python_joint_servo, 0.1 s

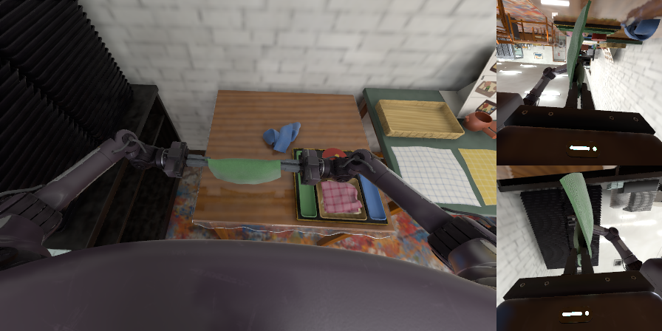R joints 27 41 -49 70 -57 59 5, 449 -83 878, -1 100 10, -100 0 -1, 7. L joints 29 47 -46 68 -70 57 -4, 447 157 879, -1 -100 -4, 100 -1 2, 5. Torso joints 740. Base. Head 3 60. Camera 122 4 1434, 50 3 -87, 5 -100 0
right.servo_j([0.476, 0.710, -0.860, 1.225, -0.990, 1.037, 0.081])
right.gripper.move(0.007)
left.servo_j([0.506, 0.827, -0.796, 1.191, -1.227, 0.996, -0.066])
left.gripper.move(0.005)
torso.move(0.740)
base.move(0.000, 0.000, 0.000)
head.move(0.051, 1.046)

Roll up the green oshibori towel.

right.servo_j([0.395, 0.700, -0.753, 1.260, -1.003, 0.972, 0.227])
left.servo_j([0.464, 0.812, -0.731, 1.192, -1.248, 0.961, 0.079])
left.gripper.move(0.006)
